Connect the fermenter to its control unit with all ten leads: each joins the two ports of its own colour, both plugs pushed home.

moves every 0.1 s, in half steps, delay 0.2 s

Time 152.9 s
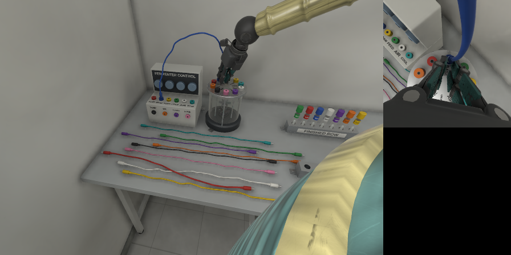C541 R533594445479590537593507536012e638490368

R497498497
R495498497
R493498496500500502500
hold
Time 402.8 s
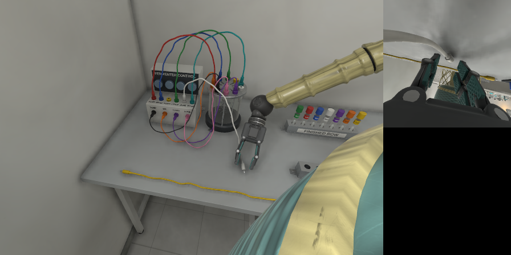C541 R549641363469562428592500461043e655530374

hold
hold
R498502500496500501500
R500506500491500502500
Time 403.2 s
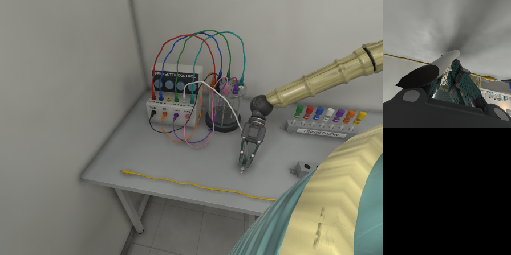C541 R549641363469562428592500461013e655530374

R501506504482500506500
R503504507475500513500
R503504507472500514500
R503502507475500511500
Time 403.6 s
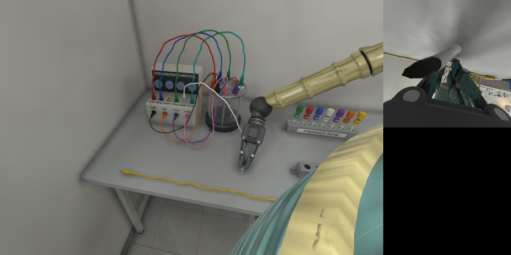C541 R549642364468556424592500461014e654534375

R501506502484500507500
R500512500
hold
hold
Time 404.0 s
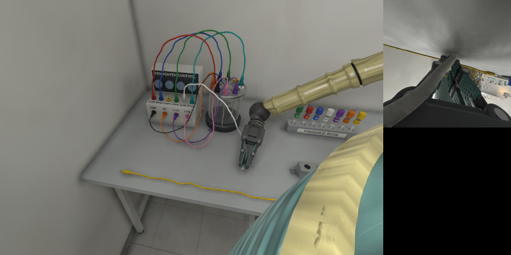C541 R550643365464539415592500461014e654543376

R499506498500500498493
R499506498500500498493
R499506498500500500493
hold
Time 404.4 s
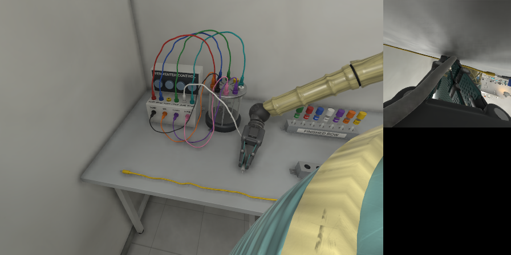C541 R550643365464538415592500461013e653544376

hold
hold
R499480496502500499500e512492493
R498452489504502499500
R494430472515502506500
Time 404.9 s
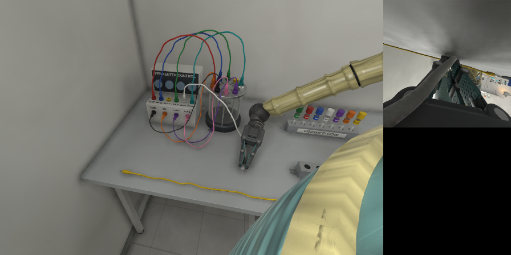C541 R550643365464538415592501461012e653544376

R490424453524502512500
R487420440529500515500e565452451
R487418433531498515500e566458447
R489418434531496515500e555458449
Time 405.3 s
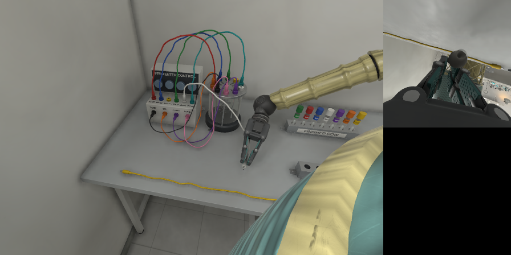C541 R549630359461545420591508460012e662535370

R488418436531492515500e548458452
R491420451532488514500e539462458
R495424468532486514500
R498430489530484511500
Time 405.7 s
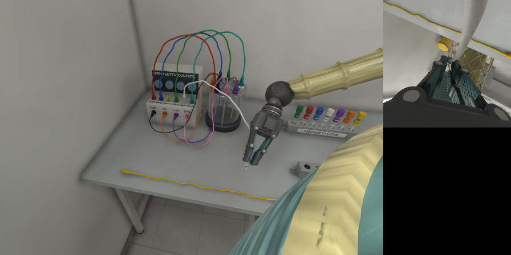C541 R546612345457559432590528468012e675525359

R503436507530484511500
R505440524531484509500
R506442536533484510500
R509444549533482508500e513484478
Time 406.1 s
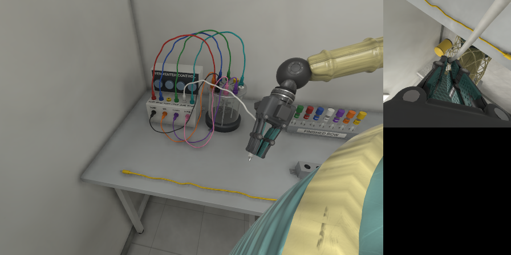C541 R546597341458571443590542487012e681517351

R511448558532482505500
R513452567532482505500
R513454575532482505500
R516456584534482506500
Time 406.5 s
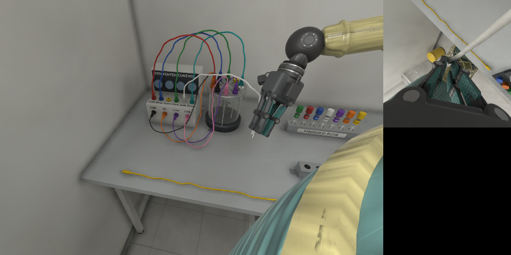C541 R548585352460581457587548509012e684513345

R516458590534482504500e504490493
R518460592533482501500e498492500
R516462592533482497500e496486501
R517466588536484496500
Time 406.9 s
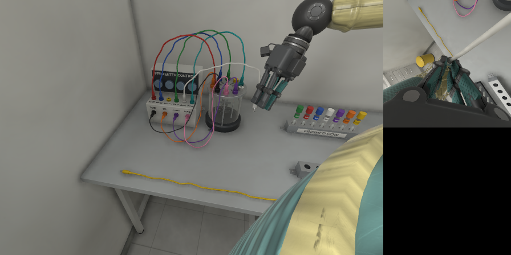C541 R552575370462588472582546533012e685510343

R515464586536486494500
R516466584537486492500
R516468584537488492500
R514474583537490492500e491488502
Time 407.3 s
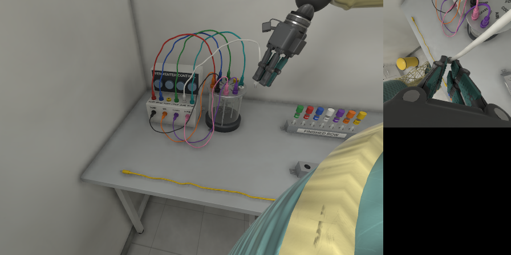C541 R556566389466594490577534554012e683506343

R509480584537490492500e490492506
R503500585534492494500e487494511
R497524583532492493500e481498518
R487554565522496495500e478504526
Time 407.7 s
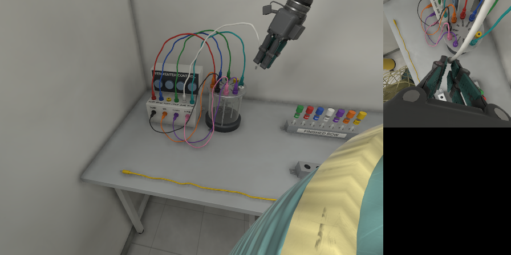C541 R559560408471595513573513567012e681503344

R478578542511498498500e474510531
R478578526e477514530
R482562516e482514525
R488536507
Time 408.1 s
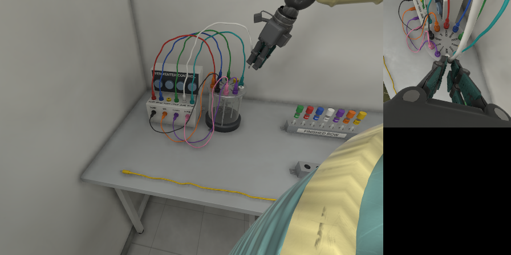C541 R557570422474593527571499571012e676503349

hold
R499502498
hold
hold
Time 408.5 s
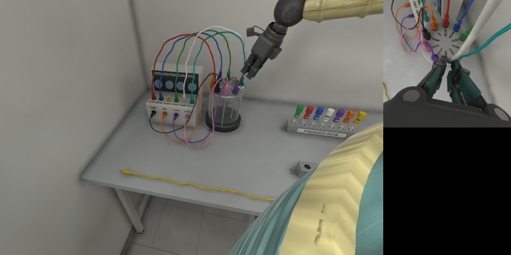C541 R555579425474593527571499571012e673505352

R500522500
R500542500498500501500
R500544500
R500534500
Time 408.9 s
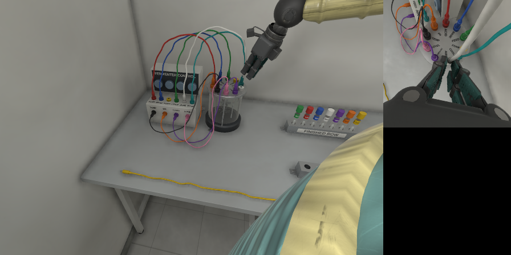C541 R555581425474593527571499571012e673506353

R498526500
R498518500
R499516498e501508502
R500514498e499510504
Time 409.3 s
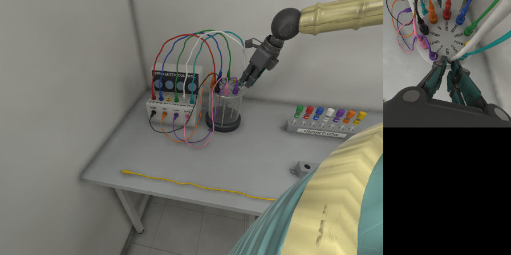C541 R555589425473593526571500571012e673508354

R500510498e499508504
hold
hold
hold
